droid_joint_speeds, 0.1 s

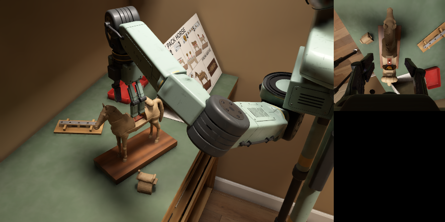R joints -77 114 70 104 61 102 78, 636 137 228, 0 0 -100, 93 -38 0, 79. Torso joints 606. Base. Camera 228 809 792, 31 -74 -60, -91 -41 2

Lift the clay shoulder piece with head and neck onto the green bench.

[-0.03, -0.19, 0.20, -0.03, 0.25, -0.10, 0.19, 0.41, 0.000, 0.000, 0.000, 0.00]
